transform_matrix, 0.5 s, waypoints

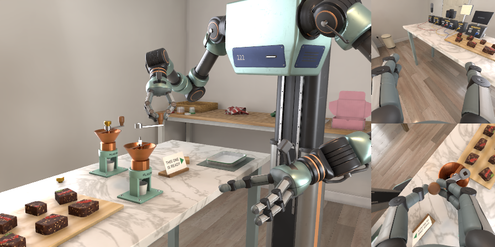R 376 -187 261, 24 52 -82, 91 -42 -1, 14, tips 0 -16 145, 12 14 146, -12 17 147. L 491 341 169, 92 -26 -29, -28 -96 -2, 126, tips 0 75 145, 12 -74 147, -12 -74 147. Base. Camera 934 807 422, -55 -82 -16, -83 55 1
right matrix: 0.348 0.907 0.237 0.376 0.742 -0.421 0.522 -0.187 0.574 -0.006 -0.819 0.261; gripper: 0.014; thumb: 0.000 -0.016 0.145; index: 0.012 0.014 0.146; middle: -0.012 0.017 0.147
left matrix: 0.276 -0.275 0.921 0.491 -0.104 -0.961 -0.256 0.341 0.956 -0.025 -0.293 0.169; gripper: 0.126; thumb: 0.000 0.075 0.145; index: 0.012 -0.074 0.147; middle: -0.012 -0.074 0.147
base: 0.000 0.000 0.000

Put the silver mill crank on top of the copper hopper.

right matrix: 0.320 0.914 0.250 0.377 0.767 -0.405 0.498 -0.176 0.556 0.032 -0.830 0.243; gripper: 0.000; thumb: 0.000 0.004 0.136; index: 0.012 -0.001 0.140; middle: -0.012 0.000 0.140
left matrix: 0.276 -0.275 0.921 0.491 -0.104 -0.961 -0.256 0.341 0.956 -0.025 -0.294 0.169
